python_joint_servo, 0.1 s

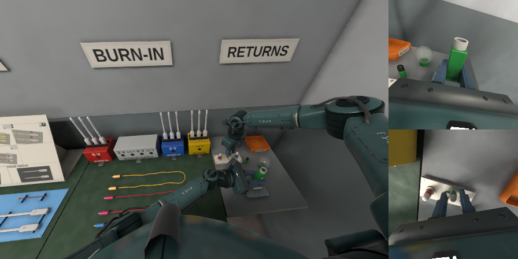R joints 85 39 -117 77 -87 59 11, 516 -262 42, 0 1 -100, 46 -89 -1, 28. L joints 31 -14 -67 53 -64 32 -98, 347 -318 76, -5 -99 -15, -100 5 0, 27. Torso joints 458. Base. Camera 112 -13 593, 73 -12 -67, -16 -99 0
right.servo_j([1.478, 0.674, -2.044, 1.342, -1.511, 1.038, 0.191])
right.gripper.move(0.028)
left.servo_j([0.538, -0.242, -1.169, 0.920, -1.122, 0.553, -1.712])
left.gripper.move(0.027)
torso.move(0.458)
base.move(0.000, 0.000, 0.000)

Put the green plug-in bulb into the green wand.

right.servo_j([1.478, 0.676, -2.043, 1.342, -1.511, 1.038, 0.197])
right.gripper.move(0.009)
left.gripper.move(0.021)
